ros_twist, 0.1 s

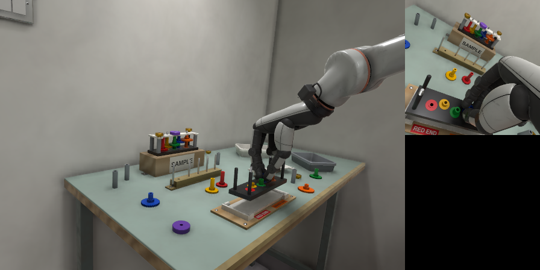R 471 258 881, 4 8 -100, 90 44 7, 0, tips 22 58 176, 33 76 177, 9 78 177, -14 61 80, -31 59 72. Base. Camera -83 515 1065, 97 -16 -17, -15 -99 7

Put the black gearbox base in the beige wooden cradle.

twist: {linear: {x: -0.001, y: -0.001, z: -0.014}, angular: {x: 0.00, y: 0.00, z: 0.00}}
gripper: {position: 0.001}
thumb: {thumb_x: 0.000, thumb_y: 0.000, thumb_z: 0.000}
index: {index_x: 0.000, index_y: 0.000, index_z: 0.000}
middle: {middle_x: 0.000, middle_y: 0.000, middle_z: 0.000}
ring: {ring_x: 0.000, ring_y: 0.000, ring_z: 0.000}
little: {little_x: 0.000, little_y: 0.000, little_z: 0.000}
cmd_vel: {linear: {x: 0.000, y: 0.000}, angular: {z: 0.00}}
